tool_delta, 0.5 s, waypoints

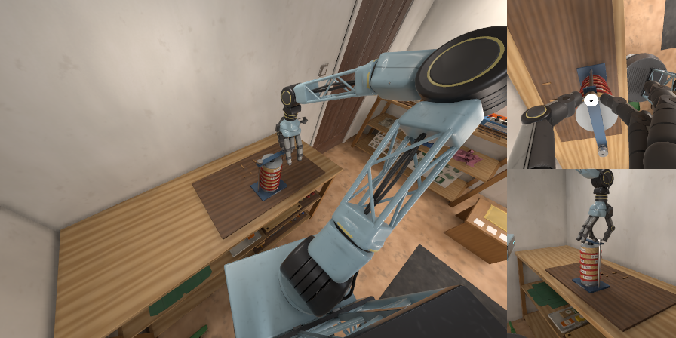R 164 587 680, 0 100 -1, 36 0 -93, 31, tips 0 -28 175, 30 98 174, 0 26 177, -30 104 173. Head -17 48. Camera 884, 0 74 67, 100 0 0

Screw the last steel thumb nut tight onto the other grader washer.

R497500499500500505490t500507501i500526483m500493501r500521484 E498501
